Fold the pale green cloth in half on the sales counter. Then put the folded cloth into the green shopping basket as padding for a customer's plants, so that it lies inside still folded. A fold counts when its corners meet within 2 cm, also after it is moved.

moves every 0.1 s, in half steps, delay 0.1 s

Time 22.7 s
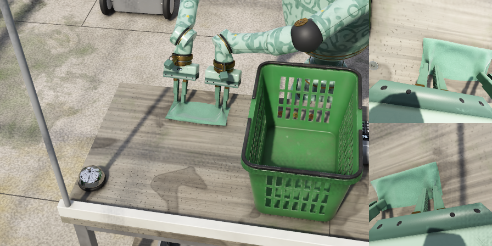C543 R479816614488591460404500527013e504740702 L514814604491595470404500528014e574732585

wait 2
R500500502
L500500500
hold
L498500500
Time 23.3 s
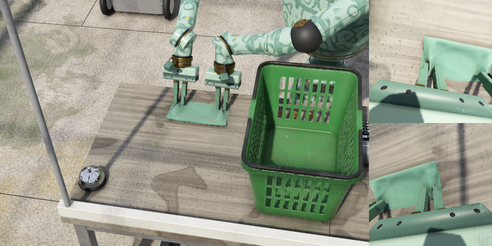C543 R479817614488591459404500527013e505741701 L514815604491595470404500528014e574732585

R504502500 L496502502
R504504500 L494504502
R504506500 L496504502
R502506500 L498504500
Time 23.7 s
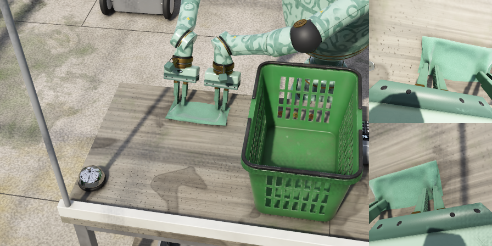C543 R479818614488591459404500527013e505742701 L513816604491595470404500528014e573733587

R502506500 L500504500
R500504500498502500504 L502504500500500500504
R498504500498506500500 L504504500
R496506502500512500509 L504504500500500500509
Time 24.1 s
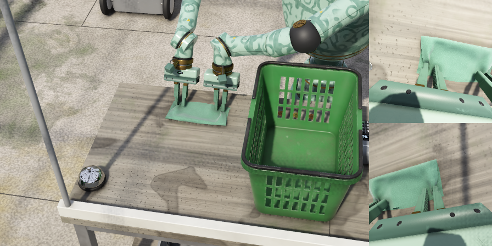C543 R479819614488590459404500528013e505743701 L513817604491595470404500528018e573734587

R496508504502514500500 L506506500
R494506506502514500514 L506506498500500500505
R495506508500516500500 L508506497
R493508509500518500505 L508506497500500498505
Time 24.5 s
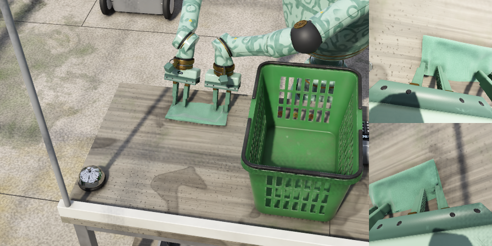C543 R479819614484590460407500537027e505743701 L514817604490595470404499528027e574734586

R493508509502516500500 L508506497
R493506509502512500500 L506506498
L504504498
L504504498
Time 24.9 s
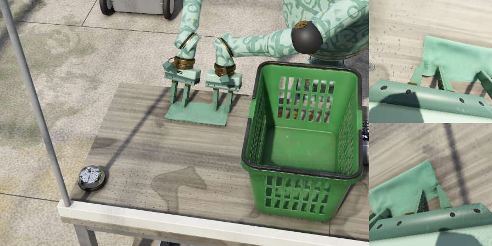C543 R478819615480590461411500546031e505743701 L514817604491595471404500528032e574734585

hold
hold
hold
R501482510502502500506 L502490498
R501456516502502500513 L502476496496502500503
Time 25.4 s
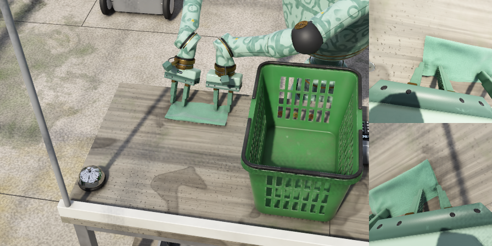C543 R478819615480590462411500546032e505742702 L515817604491595471404500528032e574733585

R505440520 L501468490488506507500
R510442527500500500506 L503474484481510511500
R512452531 L503482478477512512500
R510462533502498500507 L503490478475512512505
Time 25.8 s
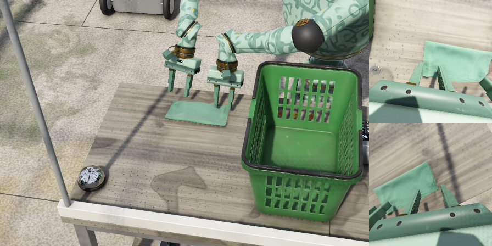C543 R479807620479590462412499547050e500735710 L515812601484591462406498533035e574729583

R510468535 L502494476473512514500
R510466537500500498511 L503496478473514514500
R515462547 L503500480477512512500e506512498
R518460555500500500511 L501504484481510509500e510524497
